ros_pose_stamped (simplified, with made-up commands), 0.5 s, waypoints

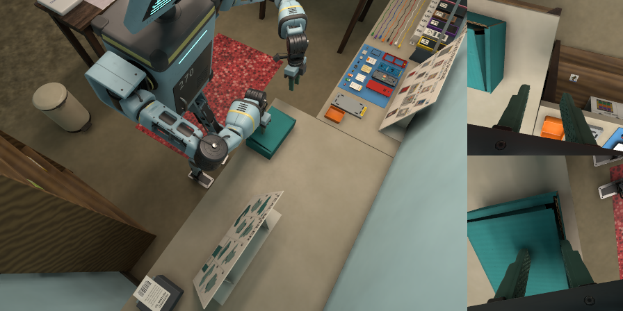R 371 27 89, 14 -1 -99, -99 10 -14, 40. L 419 286 143, 20 -11 -97, 10 99 -9, 40. Base. Camera 586 -521 1120, -22 34 -92, 87 50 -3
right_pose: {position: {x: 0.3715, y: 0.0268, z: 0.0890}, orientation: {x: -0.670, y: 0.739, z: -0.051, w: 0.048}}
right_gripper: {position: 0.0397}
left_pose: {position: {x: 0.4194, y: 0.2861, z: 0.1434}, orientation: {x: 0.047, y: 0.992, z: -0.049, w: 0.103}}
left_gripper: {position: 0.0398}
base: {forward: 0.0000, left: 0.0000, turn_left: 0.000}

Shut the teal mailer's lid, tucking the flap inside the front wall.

right_pose: {position: {x: 0.3691, y: 0.0269, z: 0.0706}, orientation: {x: -0.674, y: 0.739, z: 0.000, w: -0.003}}
right_gripper: {position: 0.0319}
left_pose: {position: {x: 0.4201, y: 0.2862, z: 0.1429}, orientation: {x: 0.047, y: 0.992, z: -0.049, w: 0.103}}
